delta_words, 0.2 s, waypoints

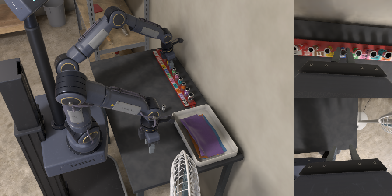R 8 1056 784, 0 100 0, 32 0 -95, 40. L 142 1175 1462, 21 98 7, 32 0 -95, 18. Base. Camera 1225, 0 70 71, 100 0 0

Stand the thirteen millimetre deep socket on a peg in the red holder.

R right 0 L down 3 tipaway 0 close 8 B500500500
